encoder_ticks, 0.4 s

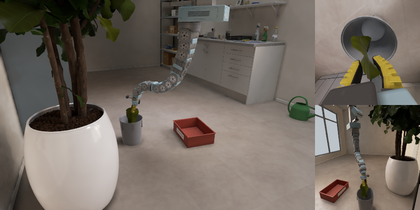R joints 7 7 1 17 1 -23 135, 685 -82 366, 36 -5 -93, -56 79 -26, 31. Torso joints 7. Base. Camera -375 1509 1150, 41 -84 -36, -90 -44 -1
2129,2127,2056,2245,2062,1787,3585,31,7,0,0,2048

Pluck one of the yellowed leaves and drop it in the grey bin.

2129,2129,2055,2233,2059,1803,3585,5,8,0,0,2048
